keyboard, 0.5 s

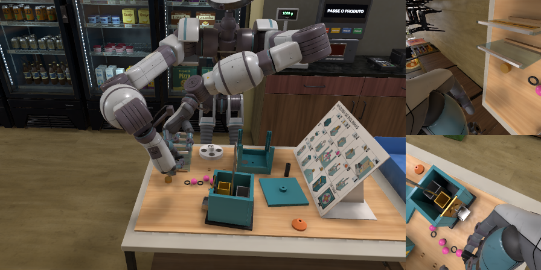R -82 577 839, 29 57 77, 21 74 -64, 5, tips 21 45 153, 34 70 155, 7 71 155. L -74 580 900, 19 45 -87, 93 -38 1, 24, tips 22 -28 153, 22 -88 154, 9 -55 92. Base. Camera 764, 1 50 87, 100 -1 0

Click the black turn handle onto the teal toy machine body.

R> x5 L> d55 r2 w3 i12 q14 j2
